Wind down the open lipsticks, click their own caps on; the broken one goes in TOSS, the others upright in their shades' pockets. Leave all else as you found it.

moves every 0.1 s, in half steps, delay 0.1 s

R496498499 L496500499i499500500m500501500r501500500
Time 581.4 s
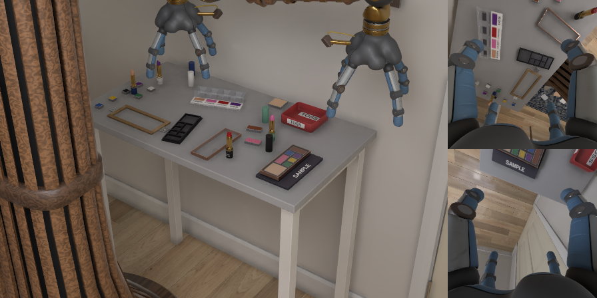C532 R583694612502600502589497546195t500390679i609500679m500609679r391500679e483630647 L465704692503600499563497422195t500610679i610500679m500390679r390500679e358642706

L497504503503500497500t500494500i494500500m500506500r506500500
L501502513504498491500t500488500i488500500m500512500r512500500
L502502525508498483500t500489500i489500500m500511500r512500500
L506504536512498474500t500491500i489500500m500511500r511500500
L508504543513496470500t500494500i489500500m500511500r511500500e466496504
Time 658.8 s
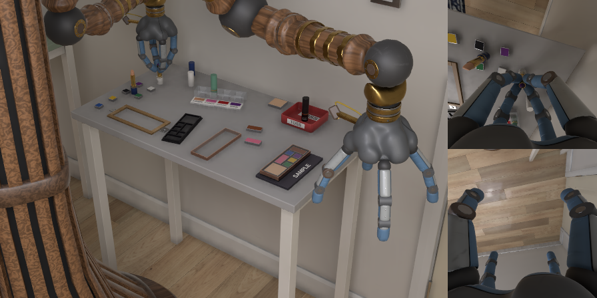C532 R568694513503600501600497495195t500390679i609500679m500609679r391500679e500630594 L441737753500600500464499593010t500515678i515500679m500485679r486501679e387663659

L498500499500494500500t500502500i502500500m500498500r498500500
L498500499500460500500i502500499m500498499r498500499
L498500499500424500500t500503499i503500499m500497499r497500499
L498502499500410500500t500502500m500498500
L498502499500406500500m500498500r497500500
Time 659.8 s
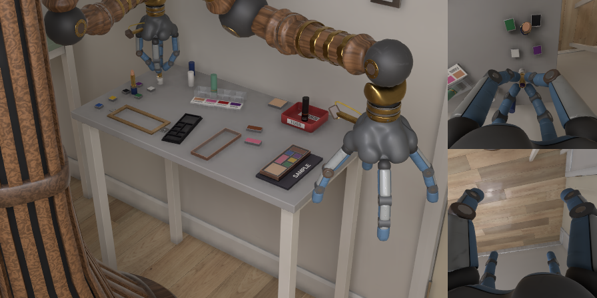C532 R568694513503600501600497495195t500390679i609500679m500609679r391500679e500630594 L441737753499600500400499492019t500519679i520500678m500481678r480501678e387663659

L498502499500406500500
L496502499500406500500
L496502499500408500500
L498502499500408500500
L498502499500406500500
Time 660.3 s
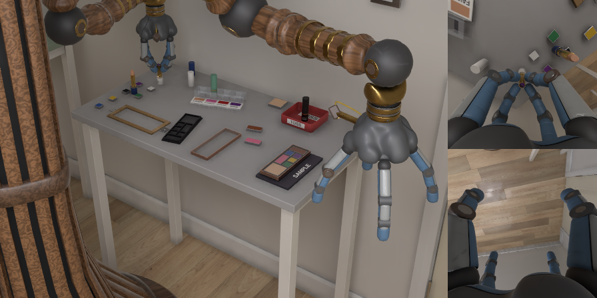C532 R568694513503600501600497495195t500390679i609500679m500609679r391500679e500630594 L441737753499600499444499417019t500519679i520500678m500481678r480501678e387663659

L498502499500406500500
L498502499502406499500
L498502499502406499500
L498502499500406500500
L498502499500406500500t500496500i496500500m500504500r504499500
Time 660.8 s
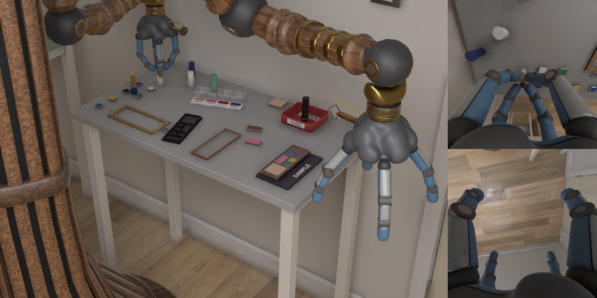C532 R568694513503600501600497495195t500390679i609500679m500609679r391500679e500630594 L441737753500600500530500404019t500519679i520500678m500481678r480501678e387663659

L498502499500406500500
L498502499500406500500t500495500i496500500m500504500r504500500
L498502499500406500500t500495500i495500500m500505500r505500500
L498502499502414499500t500501500i495500500m499500500r505500500
L496504499502446499500t500497498i496500498m499505497r504500498
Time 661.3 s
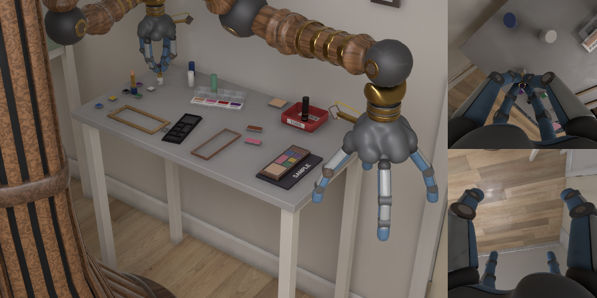C532 R568694513503600501600497495195t500390679i609500679m500609679r391500679e500630594 L442736753500600499593500463011t500515680i516501680m501484680r484500680e387663660

Lt500492495i489499493m499513492r511500493
L498508499t500486492i482499488m500520488r518500488
L498510499500506500500t500486492i480499487m500520488r520500487
L498508499500540500500i481499488
L498508499499576498500r518501488
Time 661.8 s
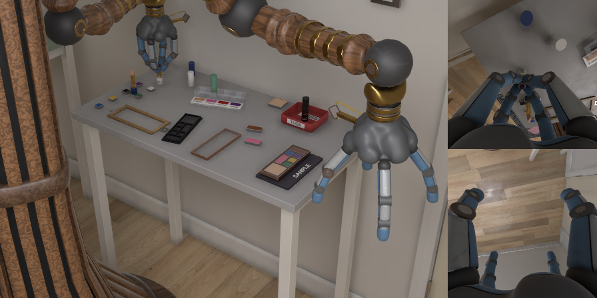C532 R568694513503600501600497495195t500390679i609500679m500609679r391500679e500630594 L441737753500600500596500473008t500513678i514501678m500485678r486500678e387663659

L498508499498592499500t500488493
L498508499500596500500
L498508499500596500500
L498508499500596500500
L498508499498596501500
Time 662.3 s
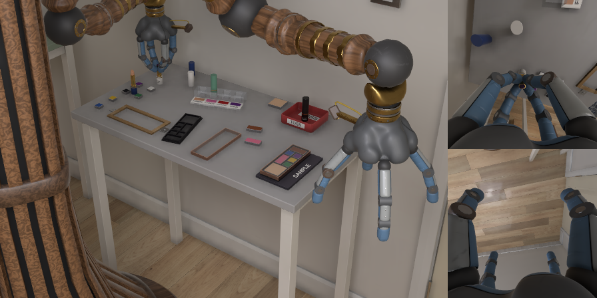C532 R568694513503600501600497495195t500390679i609500679m500609679r391500679e500630594 L441737753500600500542500409008t500513678i514500678m500485678r486500678e387663659

L498508499498596501500
L498508499499596498500
L498508499499596498500
L498508499500594500500
L498508499500594500500
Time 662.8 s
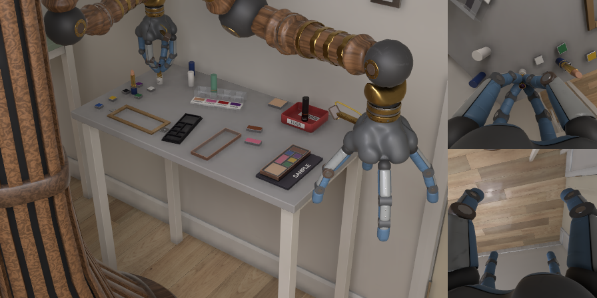C532 R568694513503600501600497495195t500390679i609500679m500609679r391500679e500630594 L441737753500600500448500415008t500513678i514500678m500485678r486500678e387663659

L498508499500596500500
L499508498498596501500
L499508498498596501500
L498508499500596500500m502520488
L498508499499596498500
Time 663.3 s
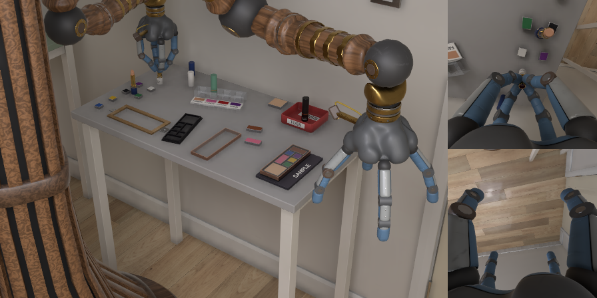C532 R568694513503600501600497495195t500390679i609500679m500609679r391500679e500630594 L441737753499600500402499479008t500513678i514500678m500485678r486500678e387663660

L498508499499596498500
L499508498500596500500
L497508497500596500500
L497508497500596500500
L497508497500596500500
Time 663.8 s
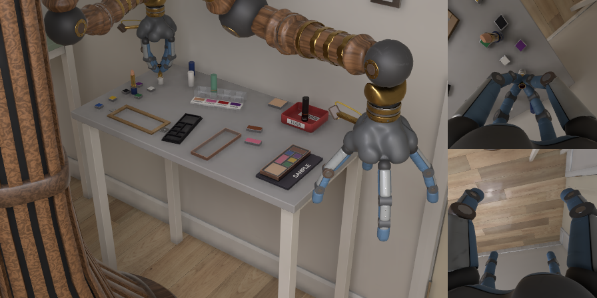C532 R568694513503600501600497495195t500390679i609500679m500609679r391500679e500630594 L441737753500600500422500563008t500513678i514500678m500485678r486500678e387663659

L498508499500588500500
L496508499500556500500
hold
hold
hold
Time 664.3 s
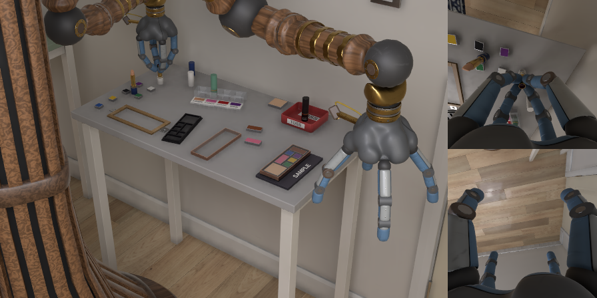C532 R568694513503600501600497495195t500390679i609500679m500609679r391500679e500630594 L441737753499600500463500593009t500514678i514500678m500485678r485500678e387663659

L498506499t500494497i490499495m501510495r509500495
Lt500499500i499500500m500501500r501500500
L498504499t500501500i501500500m500499500r499500500
Lt500502500i501500500m500499500r499500500
L498504499t500502499i502500499m500498499r498500499
L498500499t500503499i503500499m500498499r498500499
L498488499t500506500i507500500m500494500r493500500
L497476497t500504501i504500501m500496501r496500501
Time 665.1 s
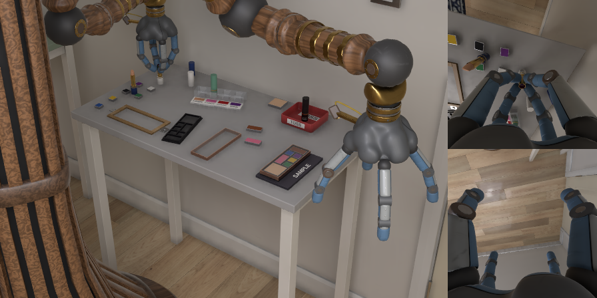C532 R568694514503600501600497495195t500390679i609500679m500609679r391500679e500630594 L441737753499600500463500593016t500517678i517500678m500482678r482500677e387663659

L503466495505494494500t500508501i508500501m500492501r492500501
L508462491512488490500t500507501i507500501r494500501
L518464484516480485500t500506500m500495500
L528470477519472480500r497500500
L541476471518464478500
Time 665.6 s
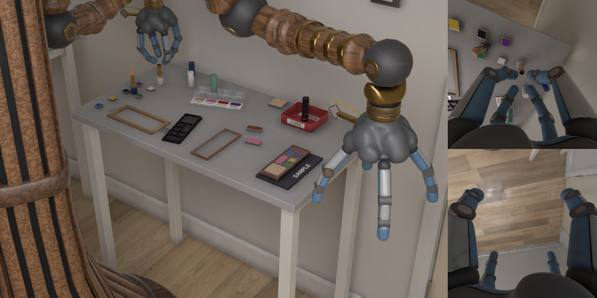C532 R568694513503600501600497495195t500390679i609500679m500609679r391500679e500630594 L445727751507599510453495588034t500527679i527500679m500473679r473500679e382663654

L554484465515460474500m500499500
L559494466513460473500
L553504467508464477500
L537512476504478484500
L519518486502490491500
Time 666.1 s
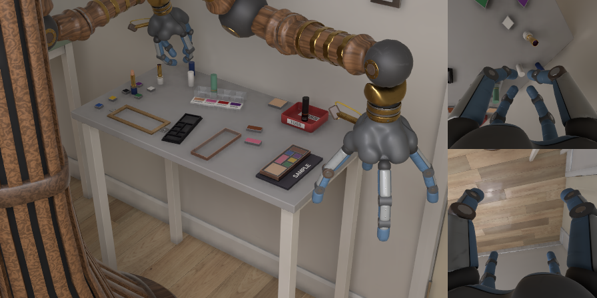C532 R568694513503600501600498495195t500390679i609500679m500609679r391500679e500630594 L460724743521594527425498566036t500528679i528500679m500472679r472500678e372662644

L506514494
L499508498
hold
hold
L498502499
hold
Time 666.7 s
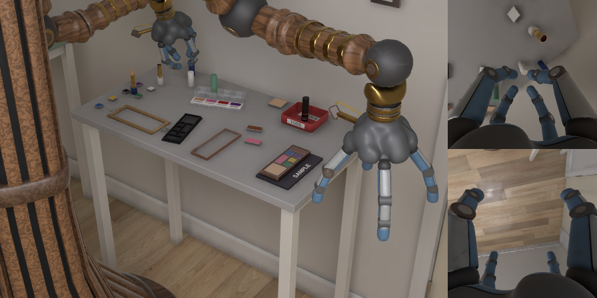C532 R568694513503600501600497495195t500390679i609500679m500609679r391500679e500630594 L463726742523593528423500564036t500528679i528500679m500472679r472500678e371662643

L498504501i499500499
L502508506t500497499i494500497m500505498r504500498
L506518513t500499500i499500500m500501500r501500500
L513536521501498498500t500498499i496500499m500504499r503500499
L519550528503498497500t500495498i493500497m500507497r507500497
L515556521503498497500t500501501i502500501m500499501r499500501
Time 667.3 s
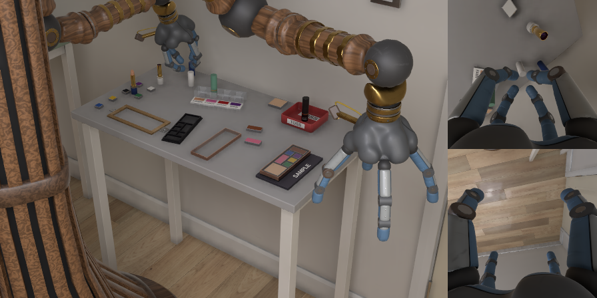C532 R568694513503600501600497495195t500390679i609500679m500609679r391500679e500630594 L465731746523593528423500563031t500526678i524500678m500475678r475500678e374662645

L505556511t500500502i501500502m500499502r499500502
L499542502t500498501i500500502m500501502r500500502
L495526497t500495500i496500501r503500501
L497514497t500495500i495500500m500505500r505500500
Lt500495500i495500500m500505500r505500500
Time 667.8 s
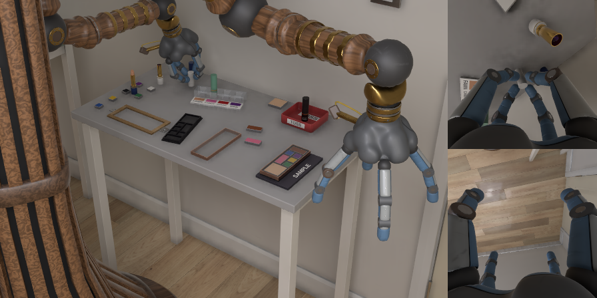C532 R568694513503600501600497495195t500390679i609500679m500609679r391500679e500630594 L467742748524593529422500563023t500522679i521500679m500478679r477500679e376663648

Lt500495500i494500500m500505500r505500500
Lt500495500i499500500m500506500r501500500
Lt500494497i490500495m500509495r510500495
Lt500483489i473500483m500526483r527500483
L496500499t500473480i460499469m500539469r540500470
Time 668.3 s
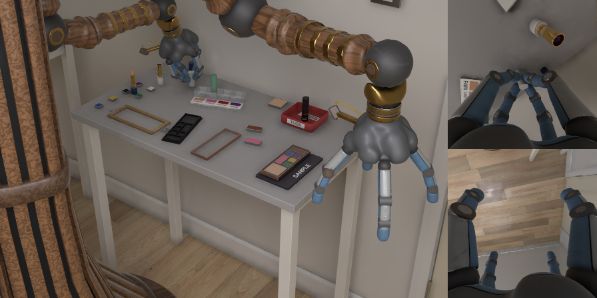C532 R568694513503600501600497495195t500390679i609500679m500609679r391500679e500630594 L467742748524592530422500563015t500517679i518501680m500482679r480500679e376663648

L496490501t500471478i458499465m500541466r541501467
L496478499500498500500r539501470
L489466497499490498500t500473480i459499466m499541467
L478456496499482496500
L467456493498474494500
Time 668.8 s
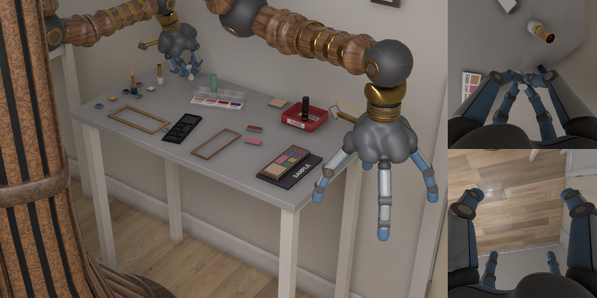C532 R568694513503600501600497495195t500390679i609500679m500609679r391500679e500630594 L465734748523592531418501557013t500516677i517501678m501484678r483499677e374663646

L460460491500468492500
L453466491502466491500
L450470492502466491500
L448474493503466489500m498541467r538502472
L446478493507468489500e487496498
